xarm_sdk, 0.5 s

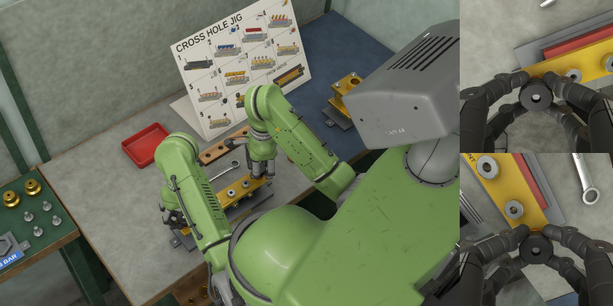R 465 -119 92, 0 0 -100, 89 -45 0, 13, tips 19 -14 146, 18 15 145, -18 15 145, -18 -15 145. L 464 117 91, 0 0 -100, -38 -92 0, 13, tips 19 14 146, 18 -15 146, -18 -15 146, -18 14 146. Base. Camera -117 445 1210, 47 -38 -79, -62 -79 1
right.set_servo_cartesian([464.9, -118.9, 91.6, -179.9, 0.0, 62.9])
right.set_gripper_position(84)
right.move_thumb(19.2, -13.9, 145.5)
right.move_index(18.4, 14.6, 145.4)
right.move_middle(-18.4, 14.7, 145.4)
right.move_ring(-18.4, -15.2, 145.5)
left.set_servo_cartesian([464.4, 117.0, 91.4, -179.9, 0.3, -22.4])
left.set_gripper_position(90)
left.move_thumb(18.7, 14.1, 145.9)
left.move_index(18.4, -15.2, 145.8)
left.move_middle(-18.4, -14.7, 145.6)
left.move_ring(-18.4, 14.1, 145.9)
base.move(0.0, 0.0, 0.0)

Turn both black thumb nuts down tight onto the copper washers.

right.set_servo_cartesian([464.3, -119.5, 96.4, -180.0, -0.1, 69.7])
right.set_gripper_position(119)
right.move_thumb(19.6, -16.9, 145.4)
right.move_index(18.4, 17.5, 145.2)
right.move_middle(-18.4, 17.6, 145.3)
right.move_ring(-18.4, -18.8, 145.4)
left.set_servo_cartesian([464.0, 116.8, 96.4, -179.9, 0.2, -15.3])
left.set_gripper_position(126)
left.move_thumb(19.0, 17.4, 145.6)
left.move_index(18.4, -18.4, 145.6)
left.move_middle(-18.4, -17.7, 145.5)
left.move_ring(-18.4, 17.2, 145.9)
base.move(0.1, 0.0, 0.0)
